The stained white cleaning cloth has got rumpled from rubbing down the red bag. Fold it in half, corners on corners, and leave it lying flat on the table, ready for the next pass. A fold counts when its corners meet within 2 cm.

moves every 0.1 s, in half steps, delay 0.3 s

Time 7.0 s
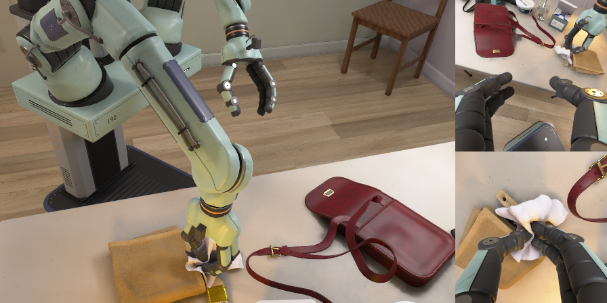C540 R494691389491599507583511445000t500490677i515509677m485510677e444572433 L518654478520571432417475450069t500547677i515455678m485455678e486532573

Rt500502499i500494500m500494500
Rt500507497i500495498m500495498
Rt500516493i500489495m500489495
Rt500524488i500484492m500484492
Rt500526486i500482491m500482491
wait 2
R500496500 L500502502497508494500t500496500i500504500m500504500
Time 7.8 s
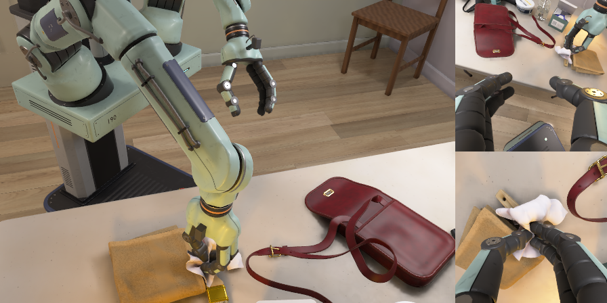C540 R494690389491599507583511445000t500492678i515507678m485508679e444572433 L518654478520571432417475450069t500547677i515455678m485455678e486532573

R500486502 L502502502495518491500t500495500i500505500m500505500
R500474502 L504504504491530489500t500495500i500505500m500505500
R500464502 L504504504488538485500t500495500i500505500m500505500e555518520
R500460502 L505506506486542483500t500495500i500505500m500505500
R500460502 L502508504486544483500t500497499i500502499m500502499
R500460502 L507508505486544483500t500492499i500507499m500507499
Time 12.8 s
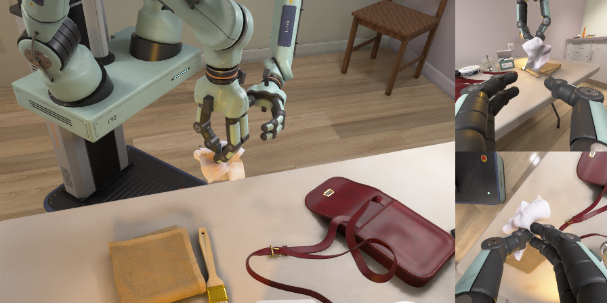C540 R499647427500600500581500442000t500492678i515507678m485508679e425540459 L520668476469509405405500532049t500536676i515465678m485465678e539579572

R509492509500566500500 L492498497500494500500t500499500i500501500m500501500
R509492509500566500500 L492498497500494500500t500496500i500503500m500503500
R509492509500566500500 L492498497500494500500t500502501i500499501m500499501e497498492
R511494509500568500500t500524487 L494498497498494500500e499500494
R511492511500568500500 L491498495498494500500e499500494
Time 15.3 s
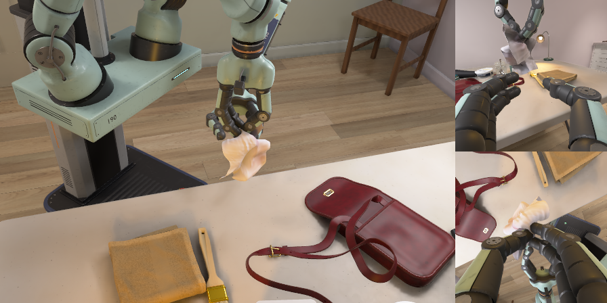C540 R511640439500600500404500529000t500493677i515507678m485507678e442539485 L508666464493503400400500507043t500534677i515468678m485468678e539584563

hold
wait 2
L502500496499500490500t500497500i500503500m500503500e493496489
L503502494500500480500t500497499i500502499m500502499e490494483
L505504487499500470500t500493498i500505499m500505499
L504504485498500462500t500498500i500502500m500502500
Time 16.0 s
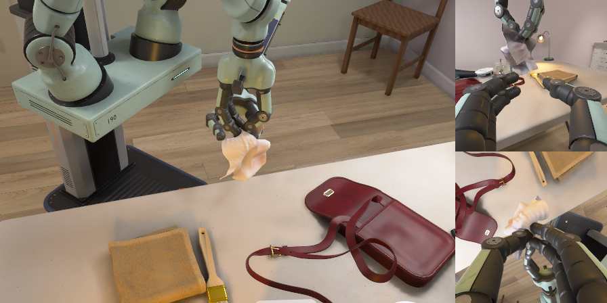C540 R511640439500600500405500532000t500493677i515507678m485507678e442539485 L508665463494503400400501506043t500533677i515468678m485468678e538584563

L506506483499502454500t500497500i500502500m500502500e478492464
L508506481499502452500t500502501i500500501m500500501e476490463
L508506481498500450500e478494464
L508508481498500450500e478496464
L508508483498500450500e478496464
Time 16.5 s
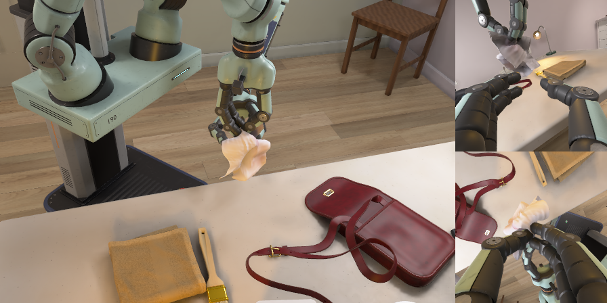C540 R511640439500600500405500532000t500493677i515507678m485507678e442539485 L509667460494504400406533507034t500528676i515472678m485472678e535582557

L506506481497500452500e478498464
L508506481497500452500
L508506481498500450500
L508506483498500450500
L506506481499500452500
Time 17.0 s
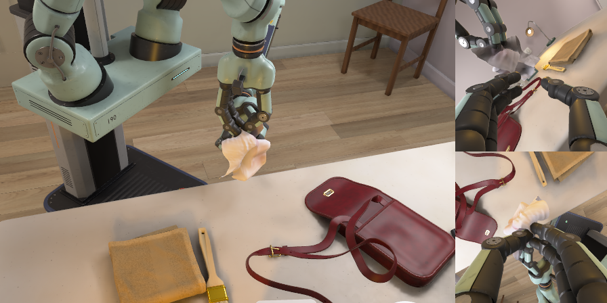C540 R511640439500600500405500532000t500493677i515507678m485507678e442539485 L512668455495504400430571506036t500530676i515471678m485471678e529581548

L508506481499500452500
L508506481499500452500e472500465
L506506483497500454500e472502465
L506506485497500456500
L507504487498500464500
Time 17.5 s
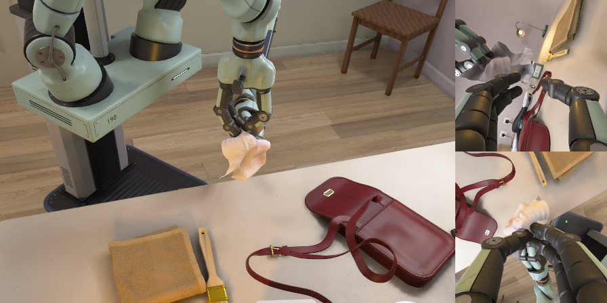C540 R511640439500600500405500532000t500493677i515507678m485507678e442539485 L514670450496504400468595505036t500530676i515471678m485471678e523581539

L503504490499500474500
L501502494500498486500
hold
L500498502500500500500
hold
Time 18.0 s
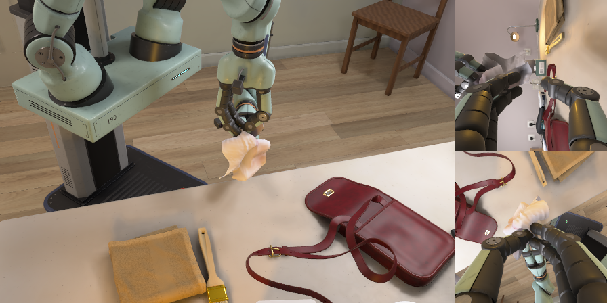C540 R511640439500600500405500532000t500493677i515507678m485507678e442539485 L515671447497503400500600503036t500530676i515471678m485471678e518582532

L500500500
hold
hold
L499500492498492500500t500498500i500504500m500504500
L498498482496484500500t500495500i500506500m500506500
L497498474494478499500
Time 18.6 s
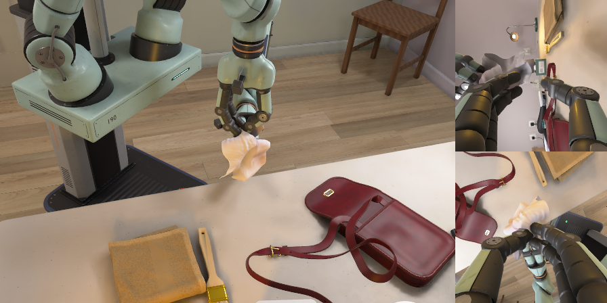C540 R511640439500600500405500532000t500493677i515507678m485507678e442539485 L515671447497503400500600503036t500530676i515471678m485471678e518582532

L498498468492474499500t500495500i500506499m500506499
L498500466492474499500t500495500i500504500m500504500
L500498468494480501500t500497499i500504499m500504499
L501498470498488500500t500499500i500501500m500501500
L503496472t500499500i500501500m500501500
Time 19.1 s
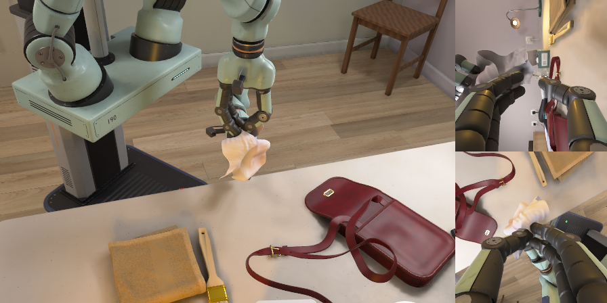C540 R511640439500600500405500532000t500493677i515507678m485507678e442539485 L515671441514499401500600499024t500525676i515478678m485478678e517585530

L503496473500498500500i500499500m500499500
L503496477
L502496482e487498489
L500498486e489498491
Le493500495
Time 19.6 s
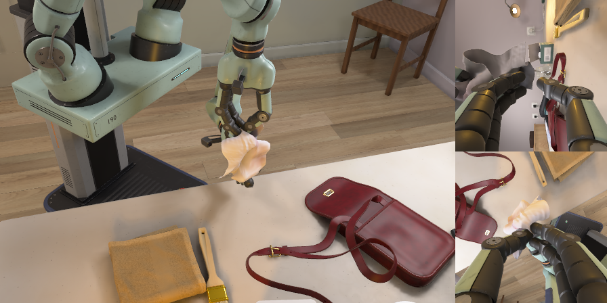C540 R511640439500600500405500532000t500493677i515507678m485507678e442539485 L516670433521497402500600497019t500522676i515480678m485480678e515588526

L500498498
Lm500501500
hold
L500500500
hold
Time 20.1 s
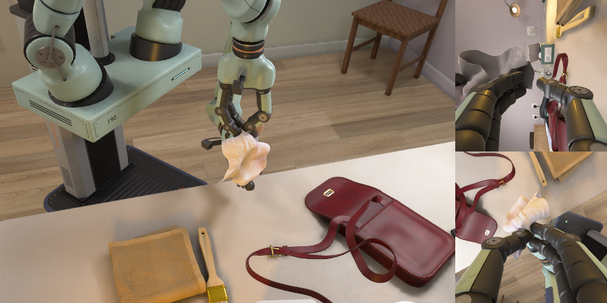C540 R511640439500600500405500532000t500493677i515507678m485507678e442539485 L516670431522497402500600497020t500522676i515479678m485479678e513588524

Lt500497500i500503500m500503500
Lt500496500i500504500m500504500
Lt500496500i500504500m500504500
Lt500496500i500505500m500504500
Lt500496500i500505500m500504500
Lt500496500m500504500
Lt500496500i500505500m500505500
Lt500496500i500505500m500505500
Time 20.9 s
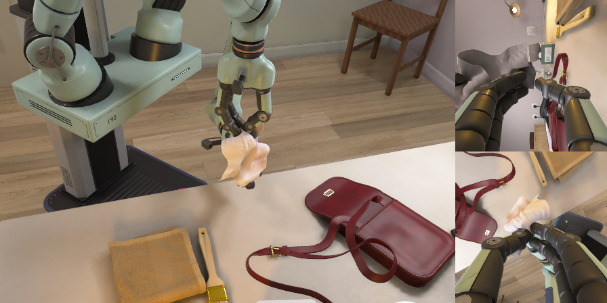C540 R511640439500600500405500532000t500493677i515507678m485507678e442539485 L516670431522497402500600497011t500517676i515484678m485484678e513588524

Lt500496500i500505500m500505500
Lt500496500i500505500m500505500
Lt500496500i500505500m500505500
Lt500496500i500505500m500505500
Lt500496500i500504500m500504500
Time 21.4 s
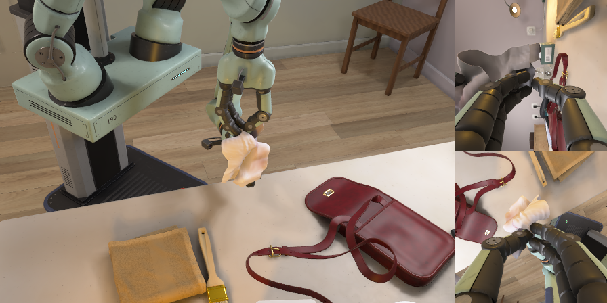C540 R511640439500600500405500532000t500493677i515507678m485507678e442539485 L516670431522497402500600497000t500511676i515491678m485491678e513588524

Lt500499499i500501499m500501499
Lt500491496i500508497m500508497
Lt500483491i500514493m500514493
Lt500478489i500518492m500518492
hold
hold
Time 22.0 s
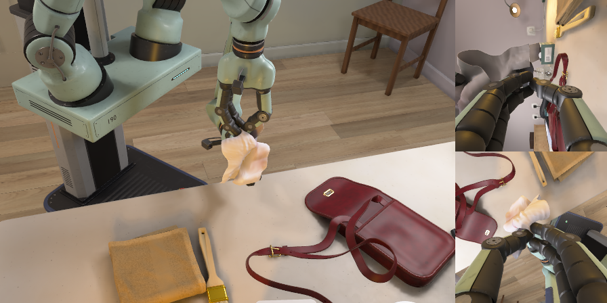C540 R511640439500600500405500532000t500493677i515507678m485507678e442539485 L516670431522497402500600497000t500507676i515496678m485496678e513588524

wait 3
R493492493510500497500 L496492502504500500500
R484484484520500496500 L491484507510500499500
R473474471531502492500 L485474510516500498500
R468470467539500490500 L481466514520500498500
R463468462547500487500 L482462516522500499500
R463470460549500486500 L478460517524500499500
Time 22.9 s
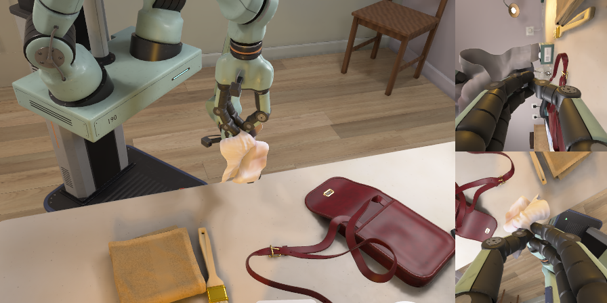C540 R510638437502600507405500532000t500493677i515507678m485507678e440539481 L516668431522500402501600500000t500505676i515497678m485497678e511584525

R463474460549500486500e490532417 L480460516526500499500
R464480464549500486500e495538420 L480460516526500499500
R464486468549500486500 L480462516524500497500
R466490468549502486500 L480462516524500497500
R466494468551502486500 L480462516526500499500t500503501i500496500m500496500
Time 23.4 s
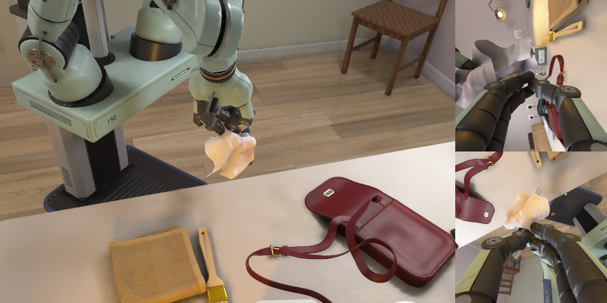C540 R502631430511591540405497531000t500493677i515507679m485506678e434543460 L511660435521517404502598517000t500505676i515497678m485497678e499562532

R465498472551500486500 L478458517526500499500
R465504474551500486500 L478460517526498499500
R467508478551500486500 L478460517526498499500t500497499i500502499m500502499
R470510483549500486500 L480462516524500499500t500495497i500504498m500504498
R472512487547500487500 L481464514522500499500t500498499i500502499m500502499
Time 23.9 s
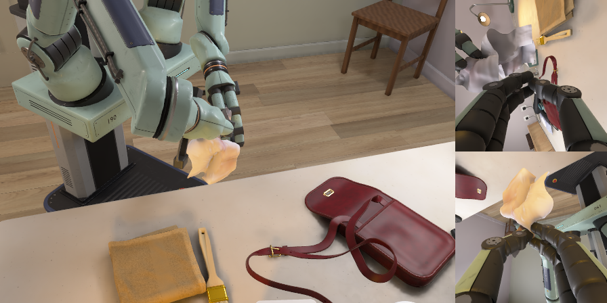C540 R492627421521560577405496530000t500493677i515507679m485506678e432557439 L505650440522539410504591541000t500507676i515495678m485495678e485544544

R479512490539500490500 L485470512520500500500t500501500i500501500m500501500
R483510492531500492500e460556450 L487476508516500498500t500499500
R489504495517500494500e468536467 L493486505t500499500
Lt500499500
R500500502502500500500 L500500502i500500499m500500499
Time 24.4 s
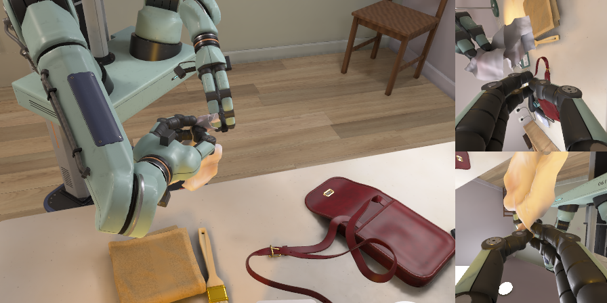C540 R485628417526522594404495528000t500492677i515507679m485506678e424574420 L500641444522556420504581558000t500507676i515494678m485494678e473534556

Li500500499
hold
Li500501500m500501500
Lt500499499
hold
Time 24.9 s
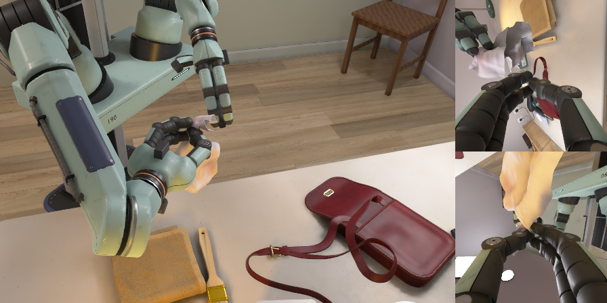C540 R484628417527514595404495528000t500492677i515507679m485506678e420579416 L499639445523559422505579561000t500507676i515494678m485494678e470533558

Lt500499500
Lt500499500
hold
Lt500499500
Lt500500499
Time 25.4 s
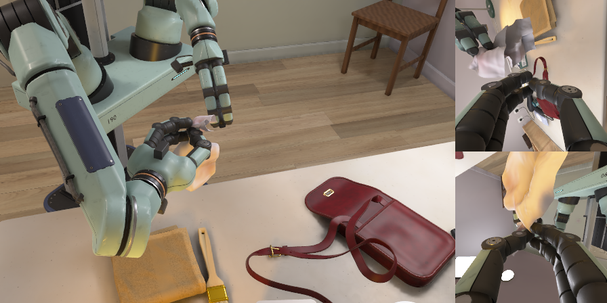C540 R484628417527514595404495528000t500492677i515507679m485506678e420579416 L499639445523559422505579561000t500507676i515494678m485494678e470533558

Lt500500499
Lt500500499
Lt500499500
Lt500498500
hold
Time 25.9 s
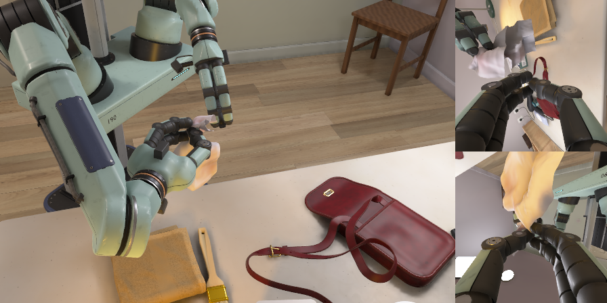C540 R484628417527514595404495528000t500492677i515507679m485506678e420579416 L499639445523559422505579561000t500507676i515494678m485494678e470533558

Lt500499500
hold
hold
hold
hold
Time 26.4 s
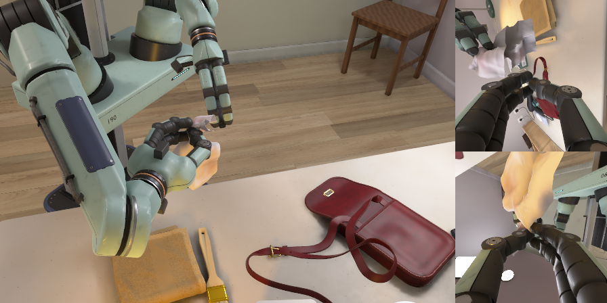C540 R484628417527514595404495528000t500492677i515507679m485506678e420579416 L499639445523559422505579561000t500507676i515494678m485494678e470533558

hold
hold
hold
hold
hold
